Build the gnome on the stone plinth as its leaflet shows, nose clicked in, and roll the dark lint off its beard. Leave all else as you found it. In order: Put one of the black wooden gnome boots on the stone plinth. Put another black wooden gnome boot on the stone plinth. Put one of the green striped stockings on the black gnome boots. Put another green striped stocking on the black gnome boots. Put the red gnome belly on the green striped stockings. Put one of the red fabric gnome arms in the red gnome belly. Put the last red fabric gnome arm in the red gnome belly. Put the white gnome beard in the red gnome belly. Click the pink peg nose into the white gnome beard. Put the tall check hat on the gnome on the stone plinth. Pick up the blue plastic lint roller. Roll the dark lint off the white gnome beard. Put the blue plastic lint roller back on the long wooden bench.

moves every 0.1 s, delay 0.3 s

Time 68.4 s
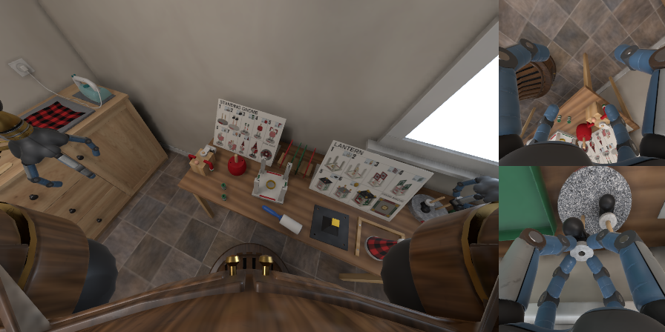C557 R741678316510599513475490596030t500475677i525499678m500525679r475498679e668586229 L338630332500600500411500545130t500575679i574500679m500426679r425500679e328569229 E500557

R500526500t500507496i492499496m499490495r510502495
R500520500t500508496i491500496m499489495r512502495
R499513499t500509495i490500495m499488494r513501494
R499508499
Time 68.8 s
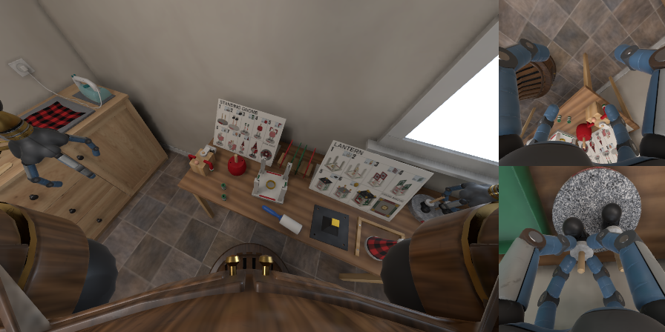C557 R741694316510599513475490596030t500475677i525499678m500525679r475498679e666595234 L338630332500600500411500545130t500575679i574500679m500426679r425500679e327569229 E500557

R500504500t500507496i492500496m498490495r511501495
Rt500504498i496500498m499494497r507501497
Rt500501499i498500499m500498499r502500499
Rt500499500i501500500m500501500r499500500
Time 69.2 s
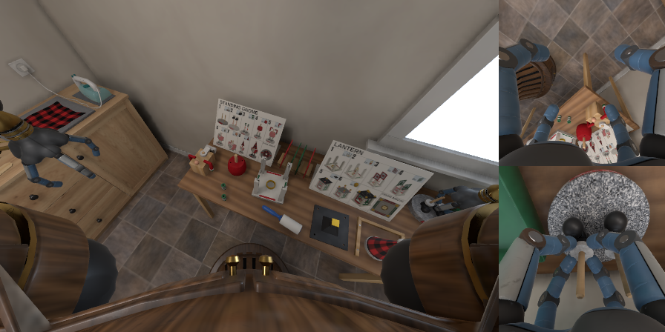C557 R741699316510599513475490596029t500476676i525499678m500525679r475498678e665598235 L338630332500600500411500545130t500575679i574500679m500426679r425500679e327569229 E500557

Ri501500500m500501500r499500500
Rt500499500i502500500m500502500r498500500
Rt500498500i502500500m500503500r498500500
Rt500497500i502500500r498500500
hold
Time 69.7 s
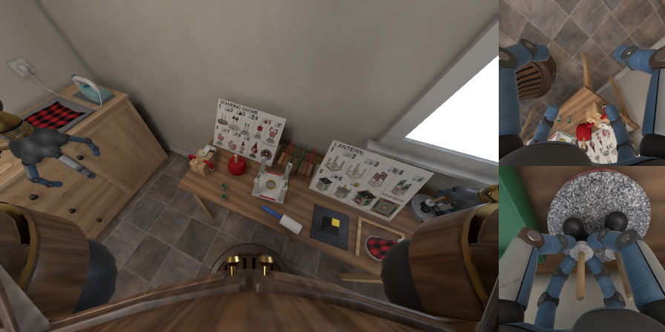C557 R741699316511599513475490596032t500474676i527499678m500526679r474498679e665598235 L338630332500600500411500545130t500575679i574500679m500426679r425500679e328569229 E500557

hold
Rt500498501
hold
Rt500497502
hold
R499500498500499501500
R500500499498495502500
R500501500495490503500
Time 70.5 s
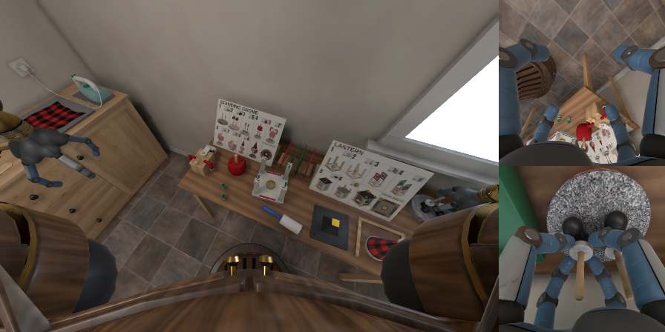C557 R741699316511599513475490596037t500472676i529499678m500529679r471498679e665598235 L338630332500600500411500545130t500575679i574500679m500426679r425500679e327569229 E500557

R501501500494486504500
R501501500493484504500
R501500501493486503500
R500499501495489503500t500500501
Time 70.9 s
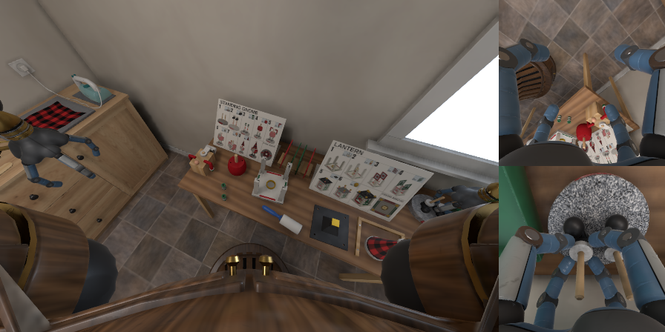C557 R741700316506599509465494593037t500472676i529499678m500529679r471498679e666597240 L338630332500600500411500545130t500575679i574500679m500426679r425500679e327569229 E500557

R500498500497494502500i502501500m500503500r498501500
R500498499499498500500
Rr498501500
Rt500501501i498501500m500497500r503501500
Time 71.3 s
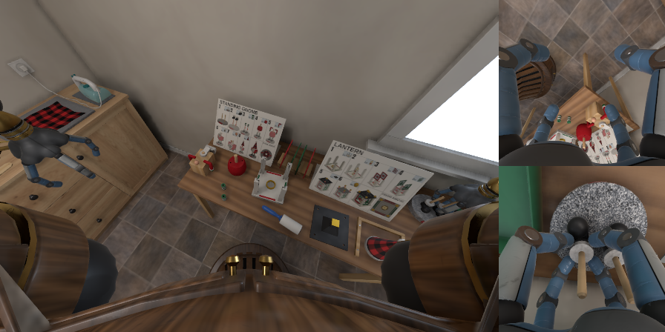C557 R741700316499600501448499585039t500470678i529499678m500529679r471498679e665597251 L338630332500600500411500545130t500575679i574500679m500426679r425500679e327569228 E500557

Rt500503501i496501500m500495500r505501500
Rt500504501m500495500
Rt500505500i496500500m500495500r505500500
R499499499t500500499i501500500m500495500r505500500
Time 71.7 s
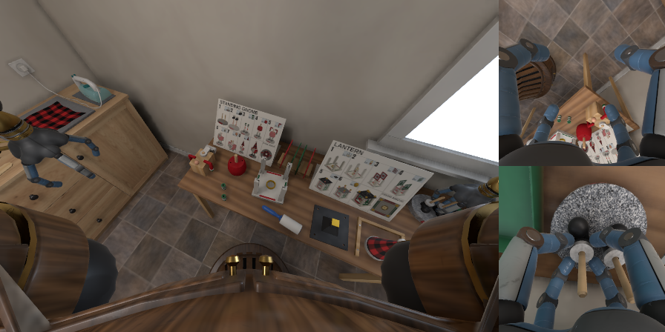C557 R741700316500600501447499585039t500471679i530500678m500530679r471499679e665597253 L338630332500600500411500545130t500575679i574500679m500426679r425500679e327569229 E500557

Rt500500499i501500500m500494500r502500500
Rt500505498i495500498m500496498r504500498
Rt500509497i490500496m500493495r508500495
R500499499500501500500m500493495
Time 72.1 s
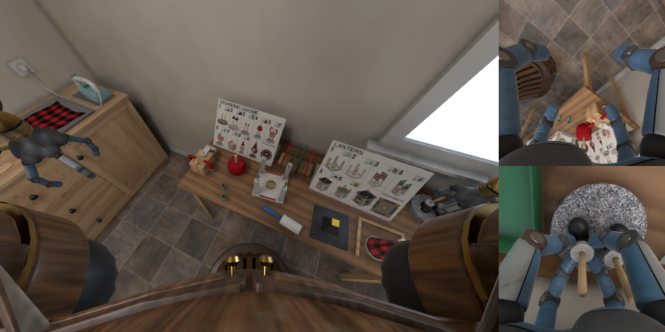C557 R741700316500600500447499585033t500473679i528500679m500525680r475500680e665597252 L338630332500600500411500545130t500575679i574500679m500426679r425500679e327569229 E500557

R500499499500505500500m500492496
R499499499500509500500i492499497r507499497e501497502
R499499499500512500500
R499499500500515500500
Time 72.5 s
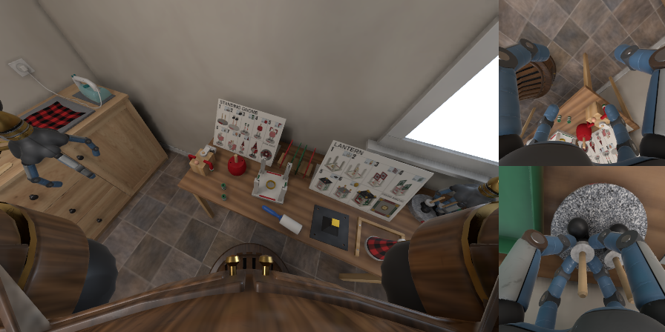C557 R741700316500600500449500586030t500474679i527501678m500524679r477500678e665597253 L338630332500600500411500545130t500575679i574500679m500426679r425500679e327569229 E500557

R499499500500516500500
R499499499500515500500
R499499499501513500500t500508497i490499496m499490495r509499496
R499499499501510500500t500506497i492499496m500492496r507499496
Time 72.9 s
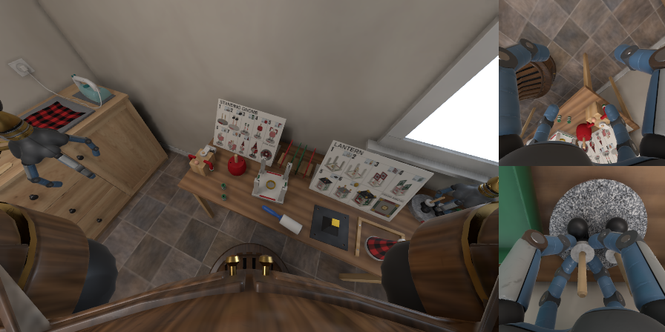C557 R741700316500600500470500595030t500474679i527501679m500524679r477500678e665596253 L338630332500600500411500545130t500575679i574500679m500426679r425500679e327569229 E500557

R499499499500505500500t500502499i497500499m500497499r502500499
Rt500499500i501500500m500501500r499500500
Rt500499500i502500500m500502500r499500500
Rt500498500i502500500m500502500r498500500
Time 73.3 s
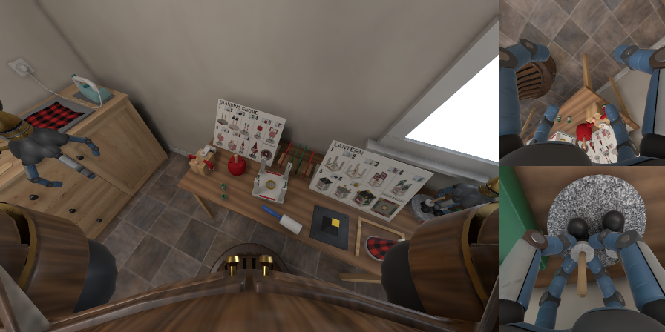C557 R741700316500600500484500599030t500474679i526501679m500524679r476500678e665596252 L338630332500600500411500545130t500575679i574500679m500426679r425500679e327569229 E500557

Rt500497500i503500500m500502500r498500500
Rt500495500i504500500m500505500r494500500
Rt500495500i503500500m500505500
Rt500498500
hold
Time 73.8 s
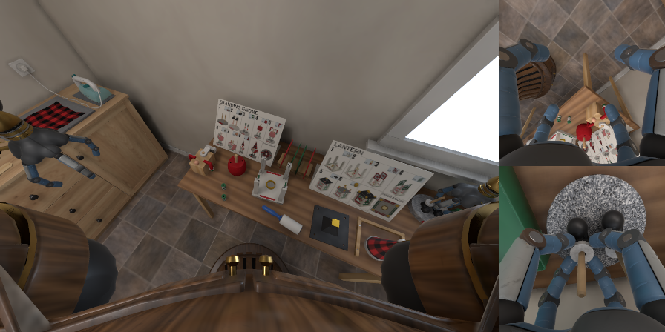C557 R741700316500600500484500599036t500472679i529501679m500527679r474500679e665596253 L338630332500600500411500545130t500575679i574500679m500426679r425500679e327569229 E500557

hold
hold
R500489499
R500477499
R500462499e507478486
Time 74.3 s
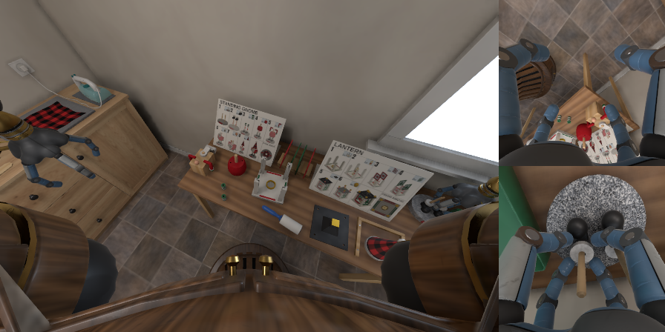C557 R741700316500600500484500599044t500468679i532501679m500532679r469500679e665596253 L338630332500600500411500545130t500575679i574500679m500426679r425500679e327569229 E500557

R498451499e509472485
R499442499e508469485
R499438500e507468488
R498437499e506467489
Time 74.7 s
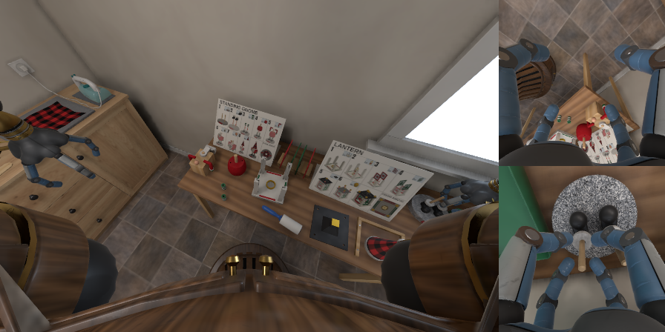C557 R741688316501600500484500599044t500468679i532501679m500532679r469500679e667591248 L338630332500600500411500545130t500575679i574500679m500426679r425500679e327569229 E500557

R495437500e504467489
R488439503e503467489
R477443506500499501500
R463453509500497501500
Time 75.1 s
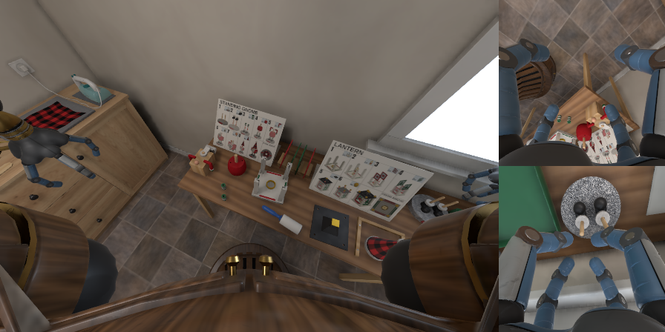C557 R741662316501600500484500599044t500468679i532501679m500532679r469500679e670577241 L338630332500600500411500545130t500575679i574500679m500426679r425500679e327569229 E500557

R452465512500496501500
R444480514500496502500e499489486
R440490516500495502500e499492491
R439497516500495502500e499497493
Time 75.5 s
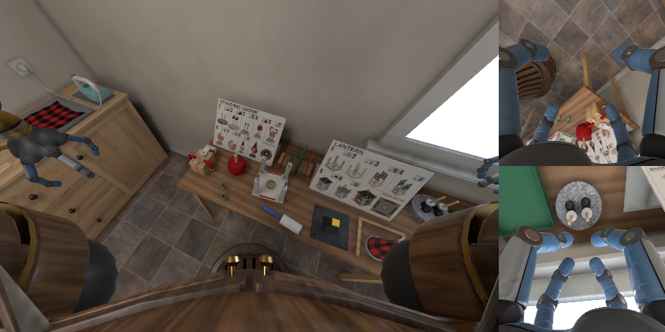C557 R729639319501600500481500598044t500468679i532501679m500532679r469500679e671564233 L338629332500600500411500545130t500575679i574500679m500426679r425500679e327569229 E500557

R439500516500495502500e500501499
R439499516500495502500e500500501
R438499516500495501500e501500507
R438499515500496501500e501500510 Le500500501
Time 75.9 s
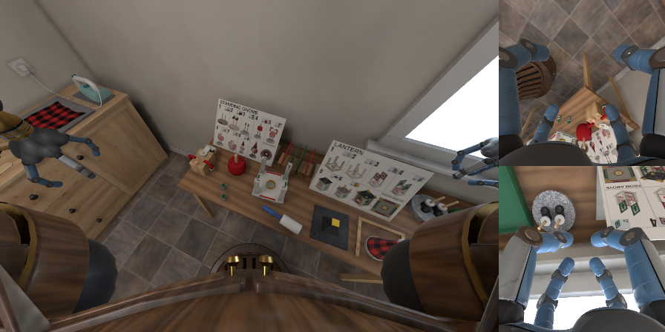C557 R703636327501600500475500597044t500468679i532501679m500532679r469500679e671561227 L338630332500600500411500545130t500575679i574500679m500426679r425500679e327569229 E500557

R438499515500496502500e501499512
R438500514500495502500e502501516
R438499513500495502500e501502519
R438499511500495501500e502500520
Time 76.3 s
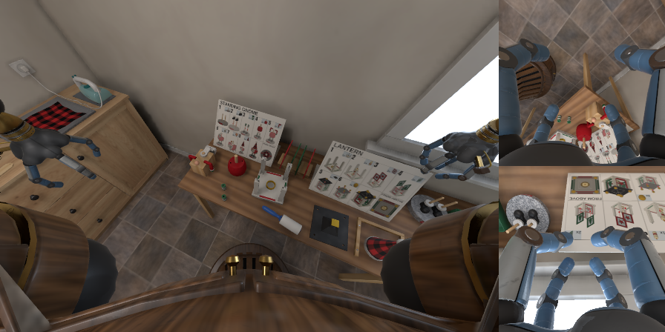C557 R673635335501600500467500595044t500468679i532501679m500532679r469500679e671559230 L338630332500600500411500545130t500575679i574500679m500426679r425500679e328569229 E500557

R437501508500495501500e501504521
R438498506500495501500e500500525
R438501503500495501500e500501525
R437499501500495501500e499500529
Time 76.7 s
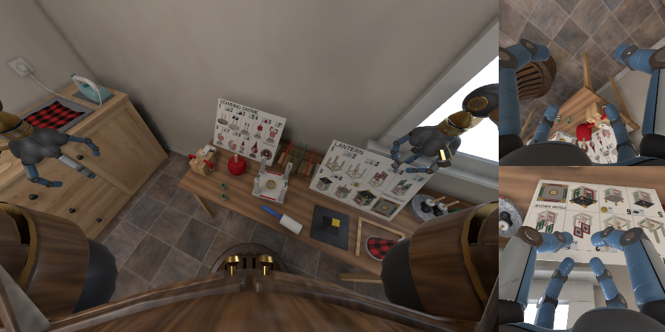C557 R646635340501600500460500592044t500468679i532501679m500532679r469500679e672560239 L338630332500600500411500545130t500575679i574500679m500426679r425500679e328569229 E500557

R437500499500495502500e498501531
R438500498500495502500
R438500497500496501500
R438499496500496501500e491502545
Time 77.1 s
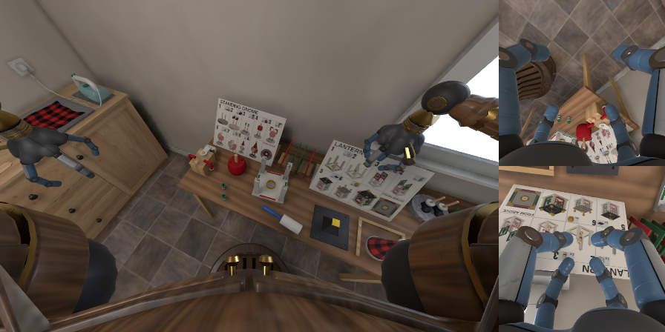C557 R622635341501600500455500589044t500468679i532501679m500532679r469500679e672559248 L338629332500600500411500545130t500575679i574500679m500426679r425500679e328569229 E500557

R438500496500495501500e488501549
R439500496500495501500e486502550
R439500496500495501500e480503555
R438499496499495501500e477502558
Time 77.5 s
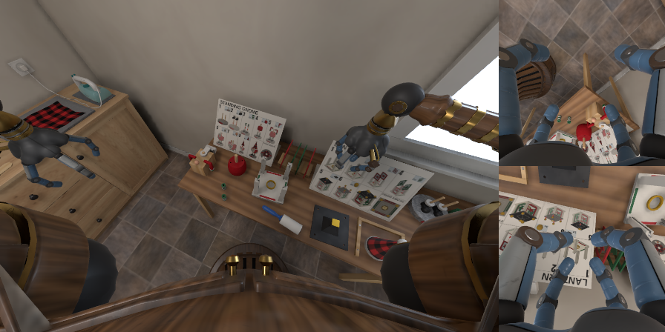C557 R594636340501600501449500586044t500468679i532501679m500532679r469500679e669560265 L338630332500600500411500545130t500575679i574500679m500426679r425500679e328570228 E500557

R438498496500495501500e471503559
R439500496500495501500e466504559
R439500496500496501500e463504557
R439498496500496501500e457503556
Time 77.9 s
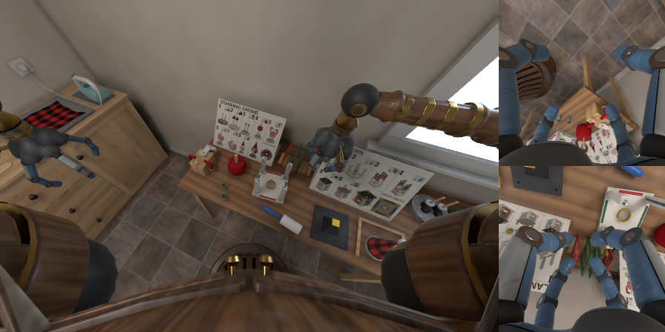C557 R567636339501600500443500582044t500468679i532501679m500532679r469500679e661561289 L338630332500600500411500545130t500575679i574500679m500426679r425500679e328570228 E500557

R439500495500495501500e453502553
R439499496500495501500e448502550
R440499496500495501500e445504546
R440499496500495502500e443503539
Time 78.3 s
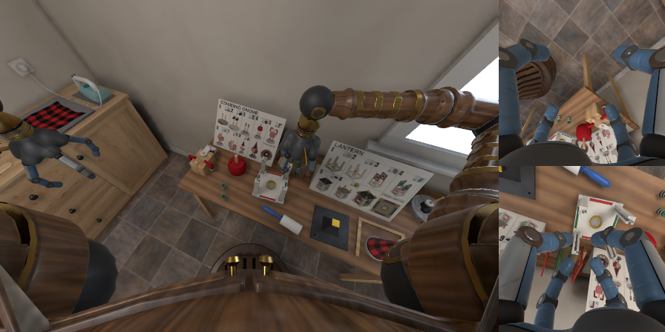C557 R539635337501600500437501578044t500468679i532501679m500532679r469500679e644561315 L338630332500600500411500545130t500575679i574500679m500426679r425500679e328569228 E500557

R440500496500495502500e441503536
R439500496501496501500e438503532
R439500496501496501500e437503528
R440503496500495501500e438504522
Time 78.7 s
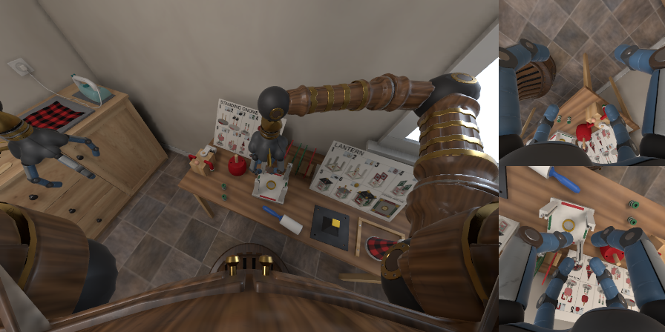C557 R509635336501600500431501572044t500468679i532501679m500532679r469500679e613561340 L338630332500600500411500545130t500575679i574500679m500426679r425500679e328569228 E500557

R442509496500495501500e440508517 Le500502503
R448523497501496501500e444517511
R456536497501497502500e454523507
R470548498501498502500e468529502 Le499501503
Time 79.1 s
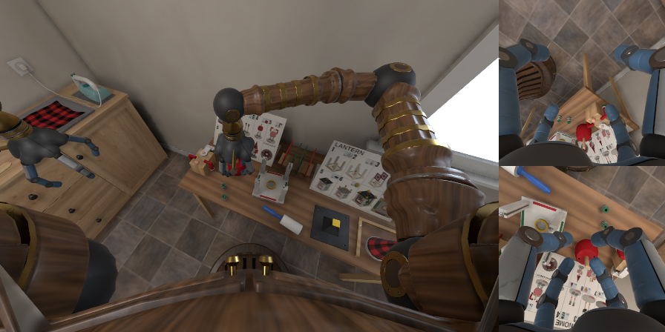C557 R482637335501600499426501568044t500468679i532501679m500532679r469500679e584563350 L338630332500600500411500545130t500575679i574500679m500426679r425500679e329569228 E500557

R483556499501498501500e479534499
R493559500e490533497
R500561500e497535495
R503557500e500533494
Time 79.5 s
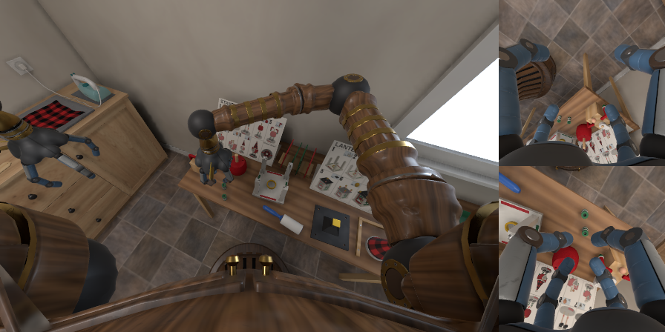C557 R467657334501600500424501565044t500468679i532501679m500532679r469500679e568574352 L339630332500600500411500545130t500575679i574500679m500426679r425500679e329568228 E500557

R503550500e499529494
R503537500e499522495
R502524500e500515496
R502511500e500507498
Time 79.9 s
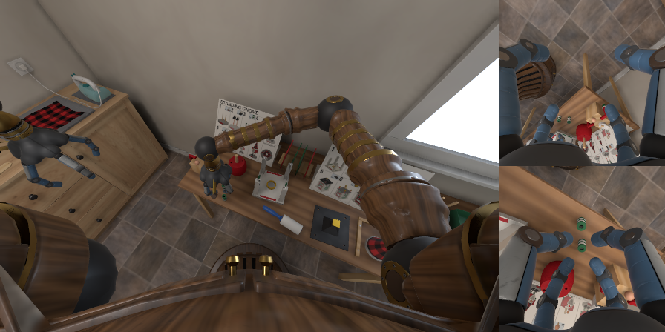C557 R466682334501600500424501564044t500468679i532501679m500532679r469500679e566588350 L339630332500600500411500545130t500575679i574500679m500426679r425500679e329569228 E500557

R502503499e500501500
R502500499500500501500
R501499499
R501500499
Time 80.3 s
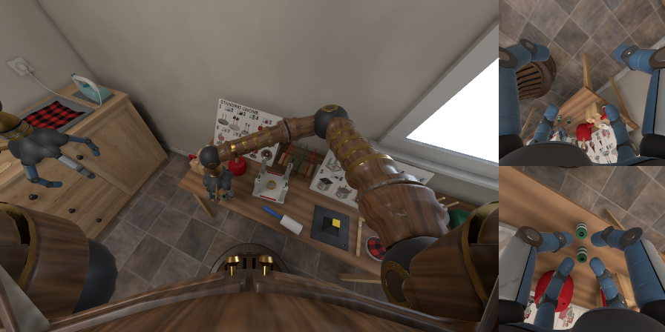C557 R466689334500600500424500564044t500468679i532501679m500532679r469500679e566592349 L339630332500600500411500545130t500575679i574500679m500426679r425500679e329569228 E500557

R501506499
R501514500
R501523499
R501528499e495516495
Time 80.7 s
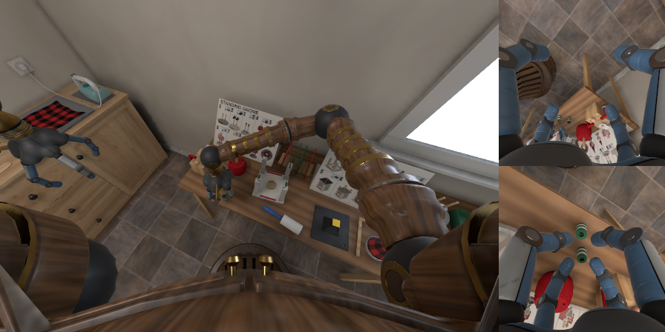C557 R466689334500600500424500564044t500468679i532501679m500532679r469500679e566592349 L339630332500600500411500545130t500575679i574500679m500426679r425500679e329569228 E500557

R501526499e495512496
R501521499e495511496
R501516499e496509497
R501512499
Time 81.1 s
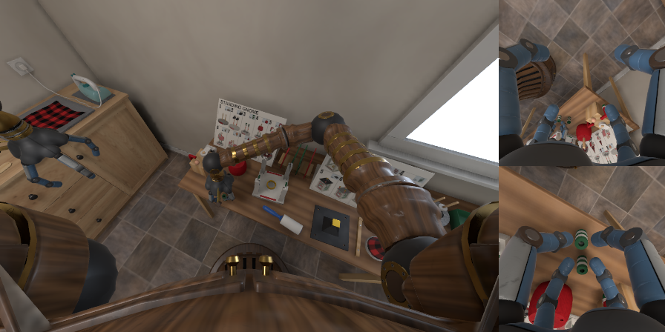C557 R466700334500600500424500564044t500468679i532501679m500532679r469500679e565597347 L339630332500600500411500545130t500575679i574500679m500426679r425500679e329569228 E500557

R501506499
hold
hold
Rt500504500i497499500m500497500r503500500
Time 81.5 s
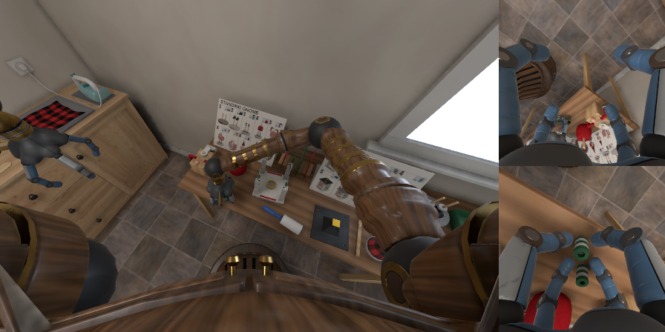C557 R466707334500600500424500564044t500468679i532501679m500532679r469500679e564601346 L339630332500600500411500545130t500575679i574500679m500426679r425500679e329569228 E500557

Rt500506500i495499500m500495500r505500500
Rt500506500m500495500
Rt500506500i495500500m500494500r505500500
Rt500506500i495500500m500494500r505500500
Rt500506500i495500500m500494500r505500500
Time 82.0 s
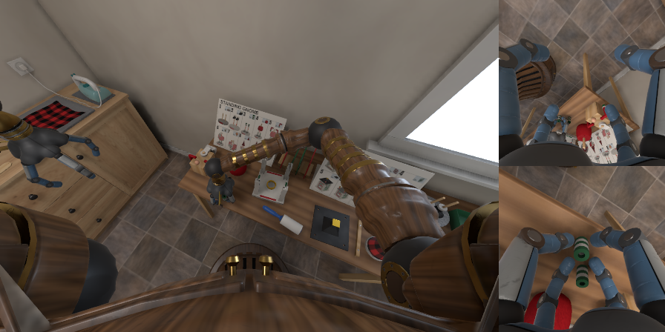C557 R466707334500600500424500564038t500472679i530500679m500529679r471500679e564601345 L339630332500600500411500545130t500575679i574500679m500426679r425500679e329569228 E500557

Rt500506500i495500500m500494500r505500500
Rt500506500i494500500m500494500r505500500
Rt500501499i494500500m500499499r506500500
Ri499500500r506500500
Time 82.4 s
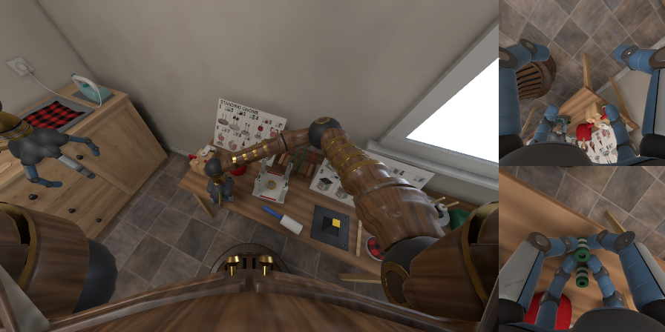C557 R466707334500600500424500564024t500479679i524500679m500523679r477500679e564601345 L339630332500600500411500545130t500575679i574500679m500426679r425500679e329569228 E500557

Rt500506497i495500497m500492496r504500497
Rt500510496i489500494m500486494r509500494
Rt500513494i483500491m500481491r514500491
Ri483501491r514500492
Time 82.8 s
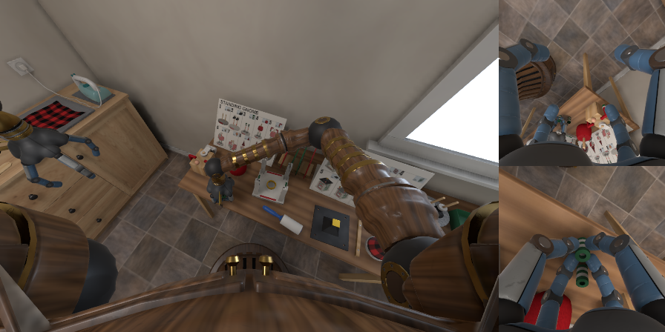C557 R466707334500600500424500564022t500481680i521500680m500522680r481500680e564601346 L339630332500600500411500545130t500575679i574500679m500426679r425500679e329569228 E500557

Rt500512494
hold
hold
hold
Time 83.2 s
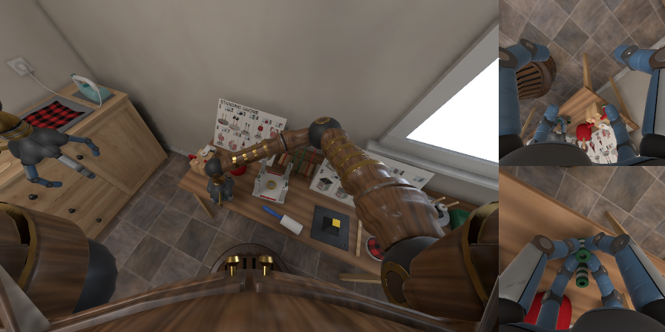C557 R466707334500600500424500564018t500483679i520499679m500520680r482501678e564601345 L339630332500600500411500545130t500575679i574500679m500426679r425500679e329569228 E500557

hold
R502499499
hold
Ri484503491m499482491r514498493
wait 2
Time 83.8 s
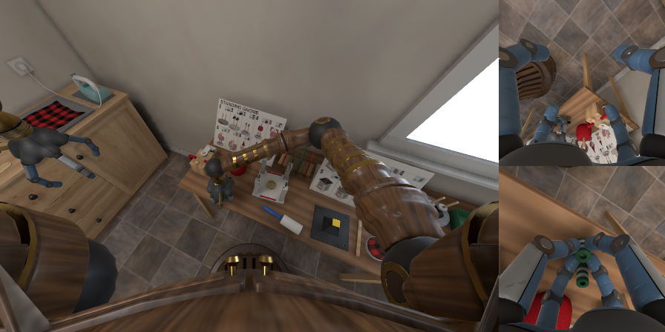C557 R467707334500600500424500564017t500483679i519499679m501520680r482501678e565601345 L339630332500600500411500545130t500575679i574500679m500426679r425500679e329569228 E500557

R501489499
R501477499
R501462499e502480507
R501451499e503472509
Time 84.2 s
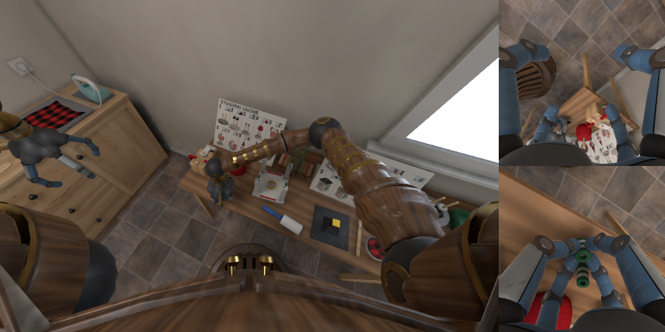C557 R467707334500600500424500564018t500483679i519500679m500521680r482501679e565601345 L339630332500600500411500545130t500575679i574500679m500426679r425500679e329569228 E500557

R501442499e503468509
R501438499e504467508
R501436499e503467507
R503436499e504466506
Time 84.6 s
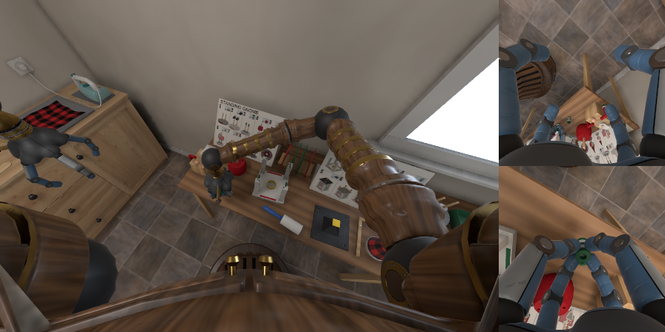C557 R467688334499600500424499564017t500484679i519500679m500521680r482501679e567593348 L339630332500600500411500545130t500575679i574500679m500426679r425500679e329569228 E500557

R509437499e507467504
R518440498499501499500e516468502
R533449498499502499500t500510495i484503491r514499492e531470499
R546460497500503500500
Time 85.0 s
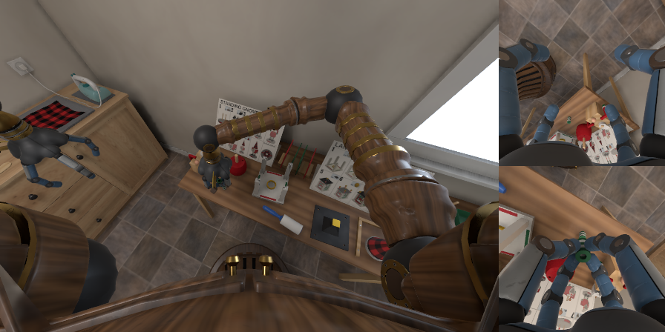C557 R468660334499600501424499564017t500484679i519500679m500521680r482501679e570578351 L339630332500600500411500545130t500575679i574500679m500426679r425500679e329569228 E500557

R557474497500503500500
R562486496499503499500e559493484
R564495496499504499500e560493479
R565499496499504499500e563497473
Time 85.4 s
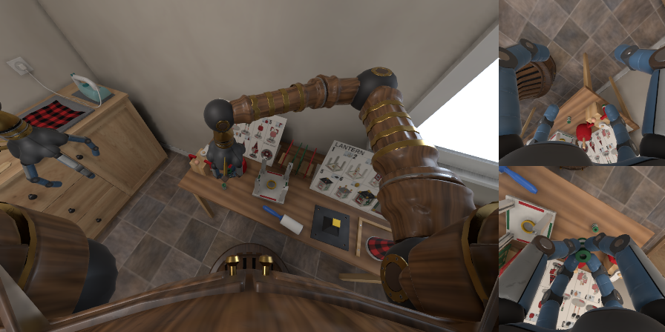C557 R483640333499600501426498567018t500483679i519500679m500520680r482501679e584565350 L339630332500600500411500545130t500575679i574500679m500426679r425500679e329569228 E500557

R565500496499504499500e563498468
R565500496499504499500e562496463
R565501496499503499500
R565500496500503499500
